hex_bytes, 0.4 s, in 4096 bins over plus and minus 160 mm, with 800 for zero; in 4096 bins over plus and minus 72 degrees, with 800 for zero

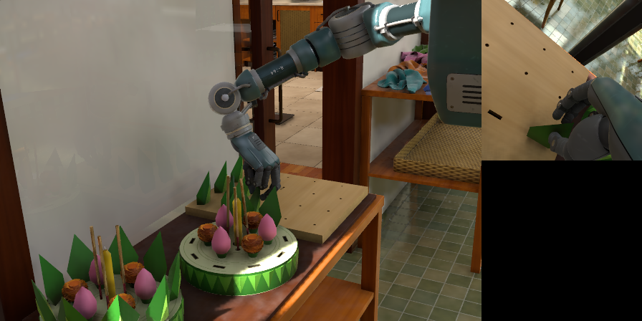R 18 516 1233, -15 98 8, 86 17 -49, 16, tips 16 34 123, 23 66 125, 6 65 124, -10 40 65, -21 39 59. Base. Camera 601, -1 34 94, 100 4 0

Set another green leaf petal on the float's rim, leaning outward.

800800800800800800C737F87D381980780F8038007F880A8008008007FE80C80E800800800
